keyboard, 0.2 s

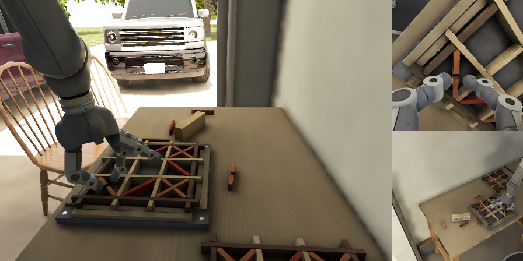R -215 334 446, 7 100 6, 76 -9 64, 17, tips 0 -22 176, 30 121 160, 0 19 178, -30 122 159. Base. Camera 396, -1 44 90, 100 3 0

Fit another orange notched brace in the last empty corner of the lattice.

> d31 r26 w7 e6 index 0 1 -1 ring 0 1 -1
